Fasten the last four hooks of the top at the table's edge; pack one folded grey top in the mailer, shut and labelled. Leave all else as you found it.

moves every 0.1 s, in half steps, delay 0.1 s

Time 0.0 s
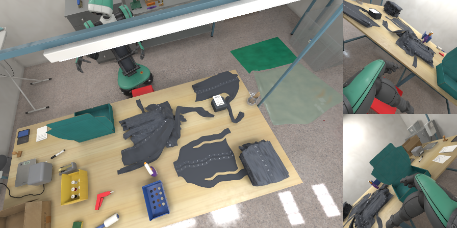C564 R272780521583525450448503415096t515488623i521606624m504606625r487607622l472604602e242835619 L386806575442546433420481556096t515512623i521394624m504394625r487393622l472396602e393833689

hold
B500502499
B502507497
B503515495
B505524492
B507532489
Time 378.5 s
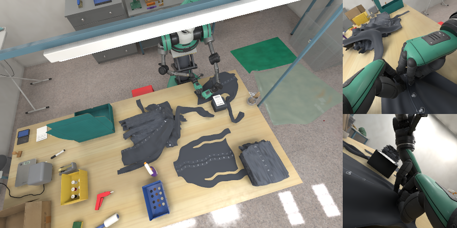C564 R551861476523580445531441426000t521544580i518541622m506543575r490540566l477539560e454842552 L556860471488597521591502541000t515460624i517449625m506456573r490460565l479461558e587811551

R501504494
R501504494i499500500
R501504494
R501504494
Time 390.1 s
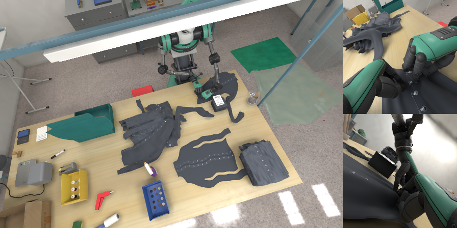C564 R550860480523579443530439427000t521544580i517547624m506543575r490540566l477539560e452843555 L556860471488597521591502541000t516460624i517449625m506456572r490460565l479461558e587811550

hold
hold
hold
R499496502
R498494507
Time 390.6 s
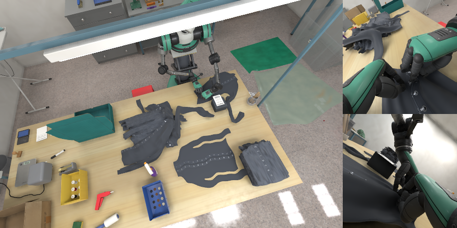C564 R551860478524579443530438427000t521544580i517548625m506543575r490540566l477539560e452843554 L556860471488597521591502541000t516460624i517449625m506456572r490460565l479461558e587811550

R496496509
R497502511
R499508506e496500499
R500512502
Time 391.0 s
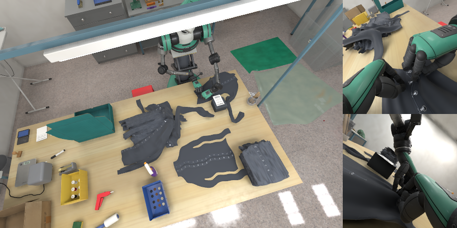C564 R550859480524579443530438427000t521544580i517548625m506543575r490540566l477539560e451843555 L556860471488597521591502541000t516460624i517449625m506456572r490460565l479461558e587811550

hold
R500504500
hold
hold
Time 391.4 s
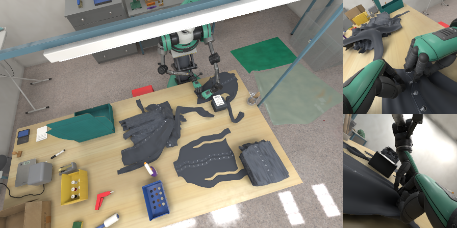C564 R550861481524578443530438427000t521544580i517548625m506543575r490540566l477539560e451843555 L556860471488597521591502541000t516460624i517449625m506456572r490460565l479461558e587812550

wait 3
R500502498
hold
hold
R502500493
R503498489
R503498487
R503498489
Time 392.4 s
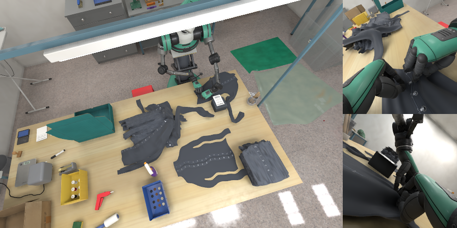C564 R550861480524579443530438427000t521544580i517548625m506543575r490540566l477539560e452843555 L556860471488597521591502541000t515460624i517449625m506456572r490460565l479461558e587812550

R502500491
hold
hold
hold
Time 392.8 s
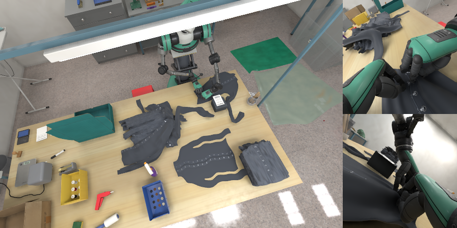C564 R551861478523579443530438427000t521544580i517548624m506543575r490540566l477539560e452843554 L556860471488597521591502541000t516460624i517449625m506456572r490460565l479461558e587812550

hold
R500494502
R499490506
R497492511
R495498514
hold
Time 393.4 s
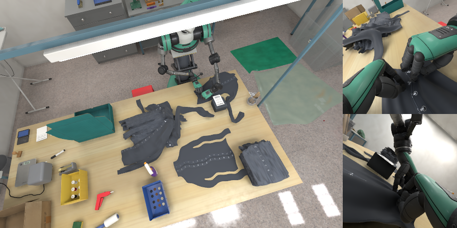C564 R551859479524579443530438427000t521544580i517548625m506543575r490540566l477539560e452843554 L556860471488597521591502541000t516460624i517449625m506456572r490460565l479461558e587812550

R501500504
hold
hold
hold
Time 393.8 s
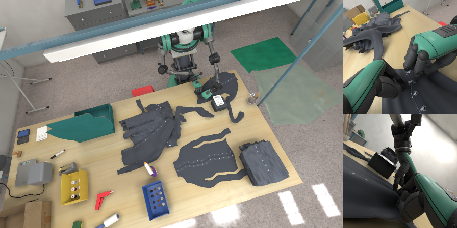C564 R550859480524579443530438427000t521544580i517548625m506543575r490540566l477539560e451843555 L556860471488597521591502541000t516460624i517449625m506456572r490460565l479461558e587812550

R499502496
R499504494
R499506494
R499506496
R501506496
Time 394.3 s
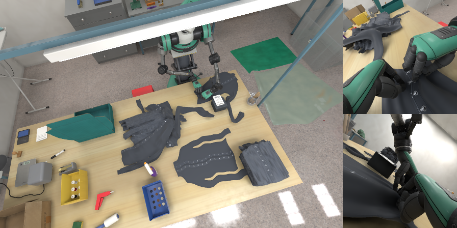C564 R550860480524579443530438427000t521544580i517548625m506543575r490540566l477539560e451843555 L556860471488597521591502541000t516460624i517449625m506456572r490460565l479461558e587812550

R503504495
R502502493
R502502491
R502502489
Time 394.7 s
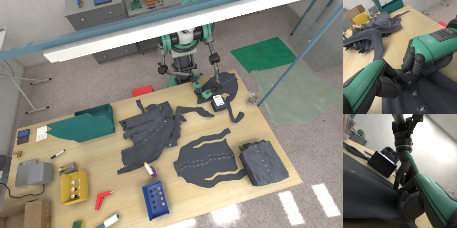C564 R550861479524579443530438427000t521544580i517548624m506543575r490540566l477539560e452843555 L556860471489597521591502541000t516460624i517449625m506456572r490460565l479461558e587812550

R502500491
Ri500501500
R501502498
hold
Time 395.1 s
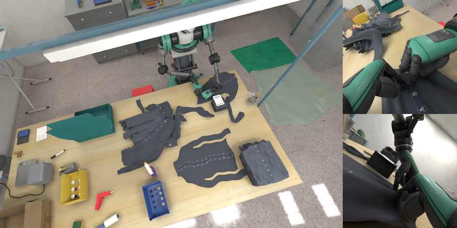C564 R551861478524579443530438427000t521544580i517547624m506543575r490540566l477539560e452843554 L556860471488597521591502541000t516460624i517448625m506456572r490460565l479461558e587812550

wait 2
R501502496i499503501
R502502493
R502500491i499504501
R502500491
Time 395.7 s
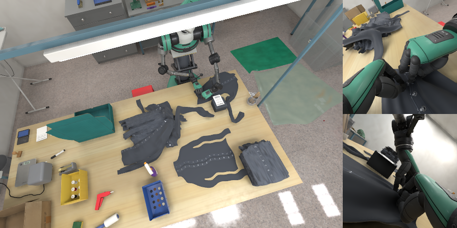C564 R551861477524579443530438427000t521544580i517547624m506543575r490540566l477539560e453843554 L556860471489597521591502541000t516460624i517448625m506456572r490460565l479461558e587812550

hold
Ri499504501
hold
Ri499505502
hold
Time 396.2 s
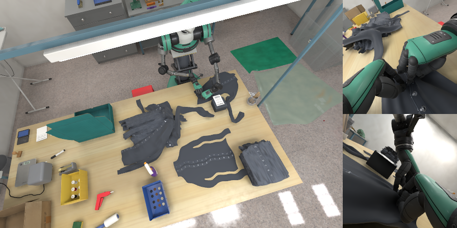C564 R551861476524579443530438427000t521544580i517547624m506543575r490540566l477539560e453843553 L556860471488597521591502541000t516460624i517448625m506456572r490460565l479461558e587812550

hold
Ri500501500
R500496500i500497499 L500506500500498500500
R499480504507502502500 L500506500505494503500
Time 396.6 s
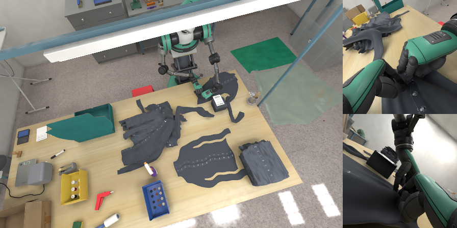C564 R551861476524579443530438427000t521544580i517551625m506543575r490540566l477539560e453843553 L556860471488597521591502541000t516460624i517448625m506456572r490460565l479461558e587812550

R497462511515506504500i501496499e506492484 L502506500509488504500
R496454524522510505500i500499500e515494484 L502506500512486507500
R494458532526514504500e525498492 L502506500512484507500
R495462538526516504500e533502498 L502506500512484507500
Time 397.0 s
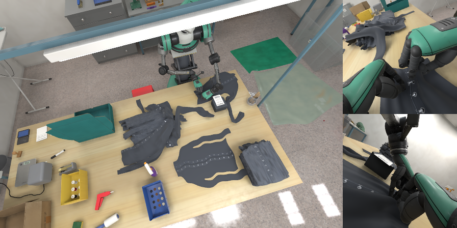C564 R550854480519585451527447420000t521544580i517548625m506543575r490540566l477539560e454842551 L556860471484595526588502548000t515460624i517448625m506456572r490460565l479461558e587811550

R496466534524516504500 L500506500512486505500
R497480521 L500506500507492504500
R498492507507504502500
hold
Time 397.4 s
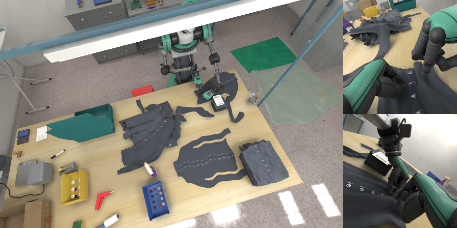C564 R549849486514591460521458412000t521544580i517548625m506543575r490540566l477539560e460842551 L556860471479593530584502555000t515460624i517448625m506456572r490460565l479461558e587811550

hold
hold
Rt500500503i500503501
Rt499497520i498519504
Rt496478539i497539503l501500500
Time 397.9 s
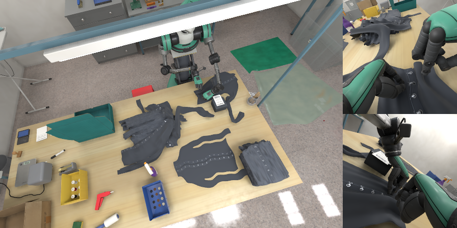C564 R549849486513591461521459411000t521544581i517549625m506543575r490540566l477539560e460842551 L556860471478593530583502555000t515460624i517448625m506456572r490460565l479461558e587811550

Rt495455539i499549498
Rt496451523i500539495
Rl501500500
Rt499483498
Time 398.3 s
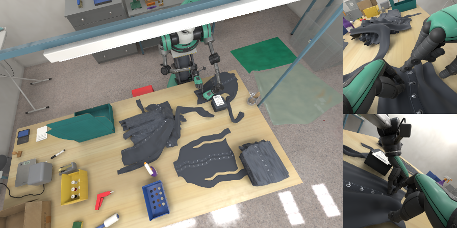C564 R549849486513591461521459411057t516499626i515599626m506543575r490540566l478539560e460842551 L556860471478593530583502555000t515460624i517448625m506456572r490460565l479461558e587811550

Rt499493498
hold
R501504498502500501500t500507501i500494501
R502510491509500502500t500514501i500488501
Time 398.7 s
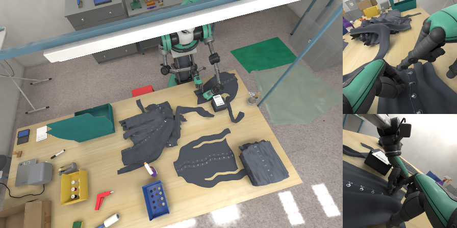C564 R549849486513591461521459411070t515489623i515603624m506543575r490540566l479539560e460842551 L556860471478593530583502555000t515460624i517448625m506456572r490460565l479461558e587811550

R505514486513500503500t500515501i500489501
R504516485515500503500t500511500i500494499
R505512488511498503500t500511500i500493499
Rt500512500i500491500
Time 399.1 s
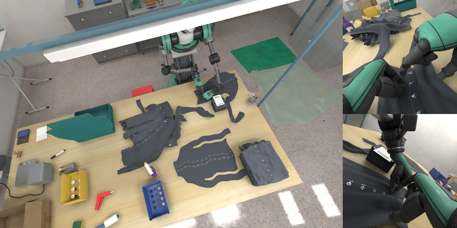C564 R550852484511594468522466408048t515504625i515591626m506543575r490540566l479539560e462841550 L556860471478593530583502555000t515460624i517448625m506456572r490460565l479461558e587811550

Rt500511500i500489500
Rt500510500i500489500
Rt500509500i500489500
Rt500499500i500499500m500500499r500500499l500500499
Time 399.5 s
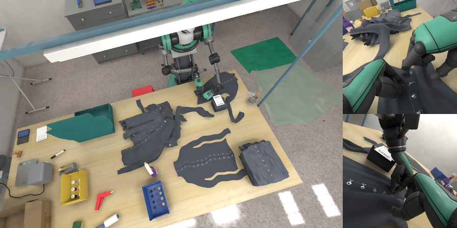C564 R550852483511595470523469408026t515519625i515577626m506543575r490540566l479539560e463841549 L556860471478593530583502555000t515460624i517448625m506456572r490460565l479461558e587811550

Rt500500499i500498499
Rt500502500i500496500m500501500r500499500
Rt500502500i500496500r501500500
Rt500501500i500498500m500500499r500500499
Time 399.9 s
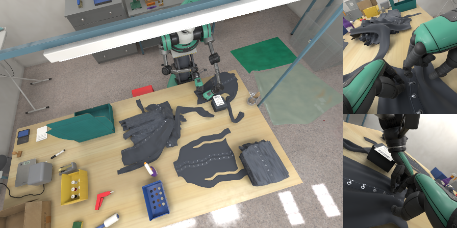C564 R550852483511595470523468408022t515521624i515572626m506544574r490540566l478539559e463841549 L556860471478593530583502555000t515460624i517448625m506456572r490460565l479461558e587811550

Rt500501500i500499500m500500501r500501500
Rt500502500i500498500m500500499
Rm500500501r500500501
R500502500502500500500t500503499i500496499
R498508499513500503500t499502500i499497500e500488484
R498516499522500507500t500503499i500497499e501478469
R495520497527500508500t501508498i501492498m500500498r500500498l501500499e507478469
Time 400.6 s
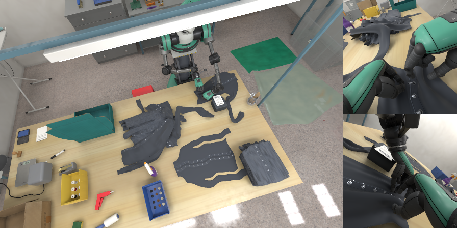C564 R550853483511595471523469408017t515524624i516568625m506544574r490540566l478539559e463840548 L556860471478593530583502555000t515460624i517448625m506456572r490460565l479461558e587811550

R498524499526498506500t500502500i500499500m500501500r499500500l500500501
R498524499519498504500t500503500i500496500m500500499r500500499l501500500
R500524498511500503500t499497501i499503501m500500501r500500501l500500501
R500516498502500501500t500502501i500497501
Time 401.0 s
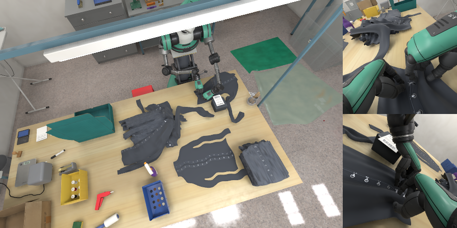C564 R549857484507599488524487404011t516529623i516564625m506544573r490540565l479539559e465837544 L556860471478593530583502555000t515460624i517448625m506456572r490460565l479461558e587810550

R501508496498500499500t500503501
R501502496493500498500i500496500
R501502496493500498500t500505500i501494500
R501502496494500499500t499506500i500494500
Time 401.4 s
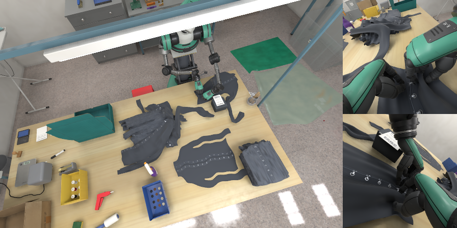C564 R549860483507599489524488404008t515530625i516562626m506544574r490540566l479539560e465838545 L556860471478593530583502555000t515460624i517448625m506456572r490460565l479461558e587810550

R501504494494500499500i501494500
R501504494491502498500t500506500i501493500
R499504496493502498500t500507499i501493499
R499504496493500498500t500507499i501492498
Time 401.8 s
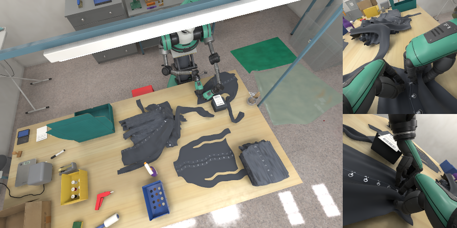C564 R549860482507599485524484404001t515534625i516557626m506544574r490540566l479539560e464838545 L556860471478593530583502555000t515460624i517448625m506456572r490460565l479461558e587810550

R501506496494500499500t500504499i500495499
Rt501511497i502489497m500500499r500500499l500500499
Rt501518494i503482493m500500497r500500497l501500497
R500506498t502522492i504478491
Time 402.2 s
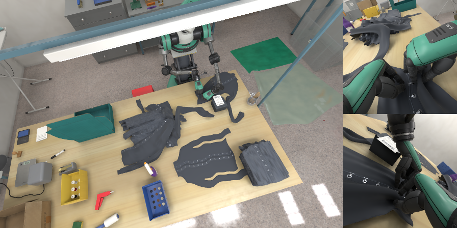C564 R550860481508598480523479405000t515535625i516556627m506544574r490540566l479539560e463838546 L556860471478593530583502555000t515460624i517448625m506456572r490460565l479461558e587810550

Rm500500497r500500497l501501497
Rm500500497r500500497l501500497
Rm500500497r500500497l500500498
Rm500500497r500500497l500500498
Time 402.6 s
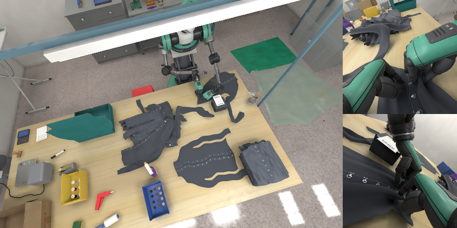C564 R550860481508598481523479405000t515536625i516555626m506544570r490540562l479540556e463839546 L556860471478593530583502555000t515460624i517448626m506456572r490460565l479461558e587810550

Rm500500497r500500497l500500498
Rm500500497l500501498
R499504496504500501500m500500497r500501498l500501498
R501502494513500503500m500500497
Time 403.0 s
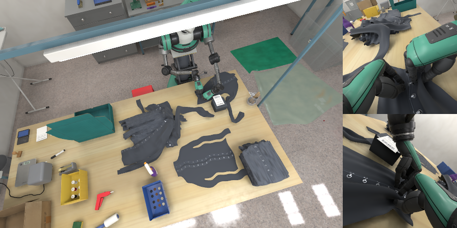C564 R550860481508598480523479405000t515536625i516555626m506544566r490540559l479540553e463839546 L556860471478593530583502555000t515460624i517448626m506456572r490460565l479461558e587810550

R500502492520500505500m500501498r500501499l500501499
R502502491518498506500r499501499l500501499
R502500489511498503500m500501499
R502502489r500501499
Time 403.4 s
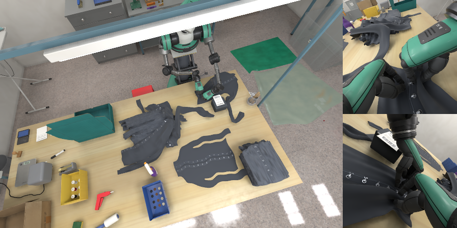C564 R550860481506599491524490404000t515536625i516555626m506545563r490541557l478541552e466837544 L556860471478593530583502555000t515460624i517448626m506456572r490460565l479461558e587810550

R502500491502500500500r500501499
hold
Rr500501499
R500502498
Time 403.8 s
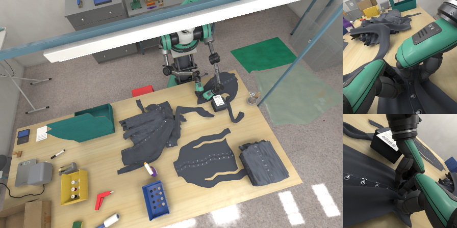C564 R550860479505600493525492403000t515536625i516555626m506545563r490542556l478541551e467836543 L556860471478593530583502555000t515460624i517448625m506456572r490460565l479461558e587810550

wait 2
R501500498496500499500
R501498496492500500500
R501498494491500498500
R501500494
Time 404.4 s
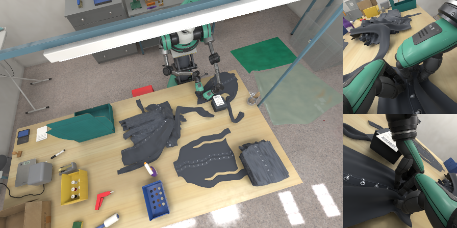C564 R550860479506599491525490404000t515536625i516555626m506545563r490543556l478541551e467836543 L556860471478593530583502555000t515460624i517448625m506456572r490460565l479461558e587810550

hold
R501500498
R501500498
hold
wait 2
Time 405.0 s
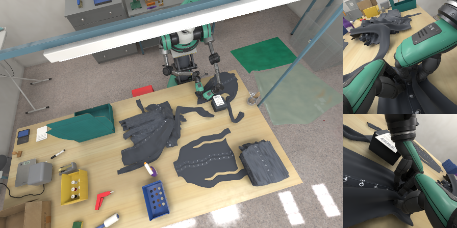C564 R550859478507599489524488404000t515536625i516555626m506545563r490543556l478541551e467836543 L556860471478593530583502555000t515460624i517448625m506456572r490460565l479461558e587810550

R501502498502500501500
R503504495505500503500
R502506493507500502500
R501508496506500501500
R500508498
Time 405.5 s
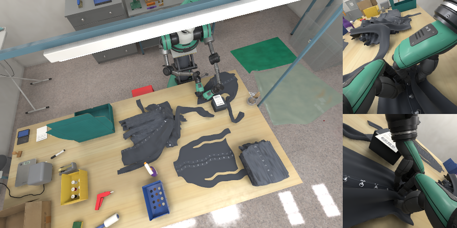C564 R551860477505599491525490404000t515536625i516555626m506545563r490543556l478541551e468835542 L556860471478593530583502555000t515460624i517448625m506456572r490460565l479461558e587810550

R500508500502500501500
hold
hold
hold
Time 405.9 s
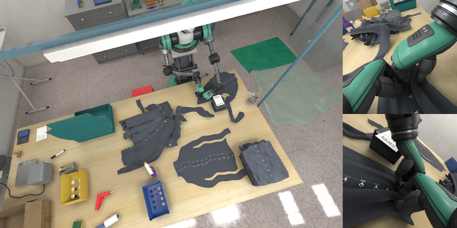C564 R551860477505600493525492403000t515536625i516555626m506545563r490543556l478541551e469835542 L556860471478593530583502555000t515460624i517448625m506456572r490460565l479461558e587810550

R500510500
R500512500
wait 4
R498508500
R499506502500500500500
R498504507498502499500
R496504509496502499500
R497504511494500499500
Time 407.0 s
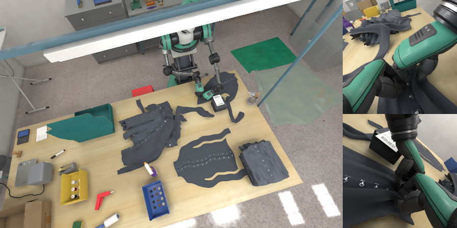C564 R551860478506600492525491403000t515536625i516555626m506545563r490543556l478541551e468836542 L556860471478593530583502555000t515460624i517448625m506456572r490460565l479461558e587810550

R497504513493500498500
R497504513493500498500
R497504513496500499500
R497502511496500499500
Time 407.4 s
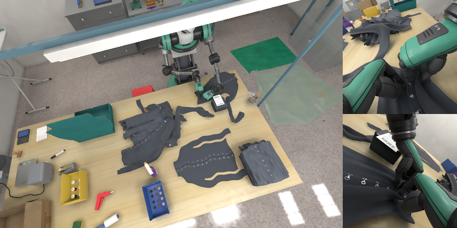C564 R550860480507599487524486404000t515536625i516555626m506545563r490543556l478541551e466837544 L556860471478593530583502555000t515460624i517448625m506456572r490460565l479461558e587810550

R497502511
R498502509498500500500e490500500
hold
hold
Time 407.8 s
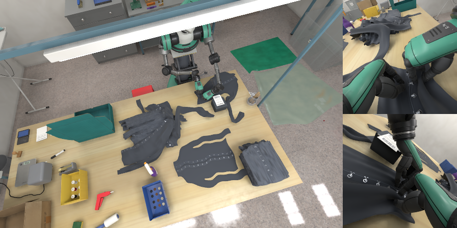C564 R550860481507599485524484404000t515536625i516555626m506545563r490543556l478541551e464838545 L556860471478593530583502555000t515460624i517448626m506456572r490460565l479461558e587810550

hold
L498500500500502500500
L498494500500504500500
L498488500500504500500
R500502500 L498486500500506500500i500502500
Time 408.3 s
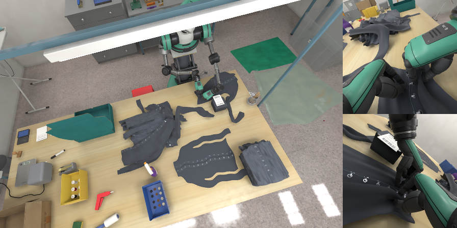C564 R550860481507599485524484404000t515536625i516555626m506545563r490543556l478541551e464838545 L556860471479593530584502554000t515460624i517448625m506456572r490460565l479461558e586810549

L496490501502516500500t500504500i500497501
L491496504504524499500t500513500i499486501m500500501r500500501l500500501
L489498507502524500500t500518500i499481500m500500502
L494498508t500516500i499482499
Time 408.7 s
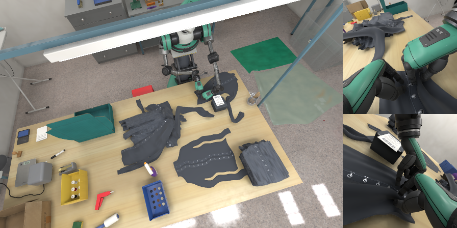C564 R550860481507599485524484404000t515536625i516555626m506545563r490543556l478541551e464838545 L555858472483592534590501544004t515468624i516441627m506456573r490460565l479461558e582802545

Li499489499r500500501l500500501e488480493
hold
hold
hold
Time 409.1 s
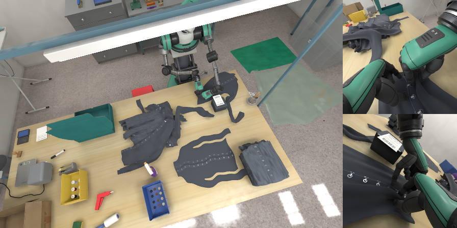C564 R550860481507599485524484404000t515536625i516555626m506545563r490543556l478541551e464837545 L555858472484592534591501540023t515480624i515427625m506456574r490460566l479461560e578795543

hold
L500506500495506497500e517532510
L499510504492510494500
L496514509492508494500
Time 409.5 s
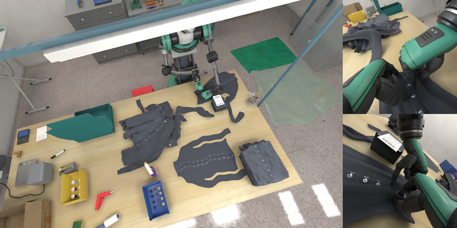C564 R550860481507599485524484404000t515536625i516555626m506545563r490543556l478541551e464837545 L555858472486593533592500538024t515480624i515426625m506456574r490460566l479461560e579797543

L497510505495504497500
L499512502
L500512500
L500514500
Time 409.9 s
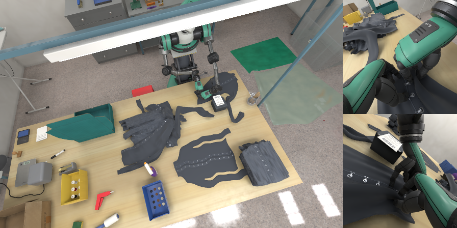C564 R550860481507599485524484404000t515536625i516555626m506545563r490543556l478541551e464838545 L555860473489595531593499536024t515481624i515427625m506456574r490460566l479461560e582804546

hold
L500512502i500499500
Lt499499500
hold
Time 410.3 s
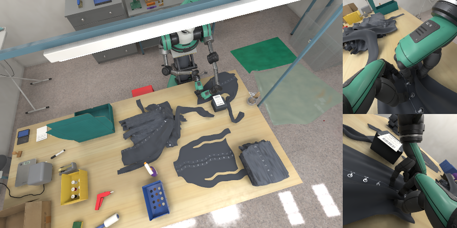C564 R550860482507599485524484404000t515536625i516555626m506545563r490543556l478541551e464838545 L554860473489595530594499535024t515481624i515427625m506456574r490460566l479461560e581803545

hold
R501500498493500498500
R501498496489500497500 Lt499498500
R502498491489500497500 Li499498500
R503500489
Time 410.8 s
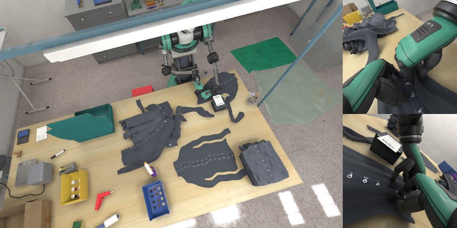C564 R550860481508598482524480405000t515536625i516555626m506545563r490543556l478541551e463838545 L554860473489595530594499535024t515481624i515427625m506456574r490460566l479461560e582803545

R505500488
R505500488498500499500
Lt499498500
hold
